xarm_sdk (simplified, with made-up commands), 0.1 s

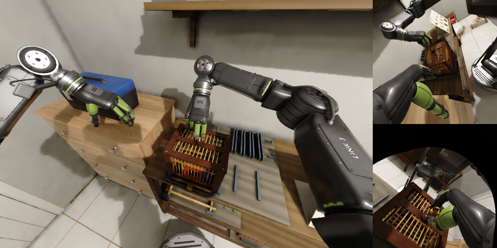R 430 -84 1090, 0 0 -100, -95 31 0, 18, tips 14 30 124, 24 61 126, 7 64 125, -10 43 56, -22 42 51. L 452 226 1135, 0 1 -100, -1 100 1, 96, tips 15 12 123, 21 -106 124, 4 -106 125, -13 -107 122, -28 -104 102. Base. Camera 108 -6 1424, 74 -5 -67, -7 -100 0
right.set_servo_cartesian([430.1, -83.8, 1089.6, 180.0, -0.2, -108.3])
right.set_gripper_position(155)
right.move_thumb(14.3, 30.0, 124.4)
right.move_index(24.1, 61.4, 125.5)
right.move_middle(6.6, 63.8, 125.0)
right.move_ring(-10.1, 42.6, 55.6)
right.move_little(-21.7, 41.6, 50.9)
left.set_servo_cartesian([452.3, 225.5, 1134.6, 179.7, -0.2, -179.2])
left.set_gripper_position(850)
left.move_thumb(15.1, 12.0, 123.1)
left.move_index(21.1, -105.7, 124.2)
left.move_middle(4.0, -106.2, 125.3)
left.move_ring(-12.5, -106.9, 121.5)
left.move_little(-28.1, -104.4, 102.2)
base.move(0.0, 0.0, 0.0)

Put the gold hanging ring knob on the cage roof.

right.set_servo_cartesian([430.3, -82.6, 1088.8, 180.0, -0.3, -108.3])
right.set_gripper_position(20)
right.move_thumb(15.6, 43.0, 120.4)
right.move_index(22.1, 54.3, 122.8)
right.move_middle(5.9, 57.5, 122.6)
right.move_ring(-10.4, 42.5, 55.6)
right.move_little(-21.2, 41.1, 51.8)
left.set_servo_cartesian([452.3, 226.9, 1134.4, 179.8, -0.1, -179.2])
base.move(0.0, 0.0, 0.1)
